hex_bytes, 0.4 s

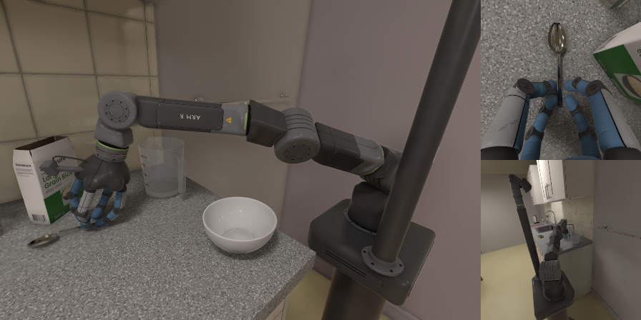R -310 322 436, -33 93 -14, -5 13 99, 22, tips 0 -19 146, 19 0 147, 0 19 147, -19 0 147. Camera 1253, 2 36 93, 100 -6 0

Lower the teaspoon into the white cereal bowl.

7F0807829800800800F0D8008378007B77FE7FF8007C280284B7FE7F8
